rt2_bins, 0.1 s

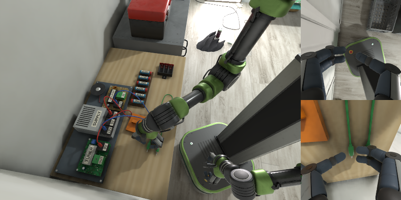R 515 -64 869, 5 22 -97, -84 54 8, 21, tips 0 -20 129, 12 19 130, -12 18 130. L 281 99 742, 23 -11 -97, -43 -90 0, 21, tips 0 19 130, 12 -19 130, -12 -19 130. Base. Camera 550 135 1585, -13 -50 -86, -95 30 -3

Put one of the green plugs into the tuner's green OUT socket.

0 128 128 126 128 128 128 212 128 128 128 128 128 128 128 128 128 128 128 128 128 128 128 211 128 128 128 128 128 128 128 128 128 128 128 128
